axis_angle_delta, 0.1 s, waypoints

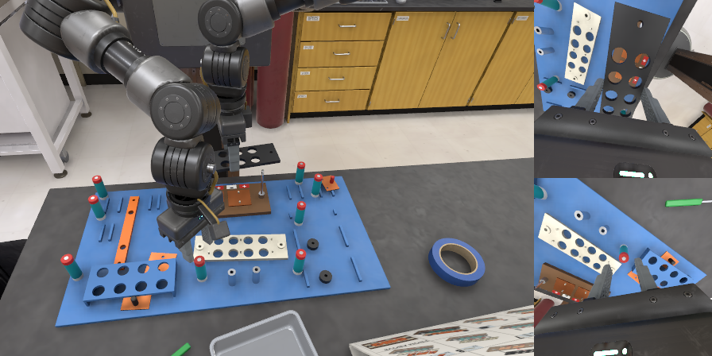R 618 -35 122, 0 0 -100, 71 -71 0, 41. L 419 45 175, 2 2 -100, -99 -10 -2, 66. Base. Camera 1005 12 662, -71 14 -69, 15 99 5

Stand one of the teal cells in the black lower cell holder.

right position: 0.1 0.0 0.0; rotation: 0.28 -0.06 -0.96 0.3
left position: -0.9 -1.7 -2.4; rotation: -0.12 0.14 -0.98 6.1; gripper: 5.6
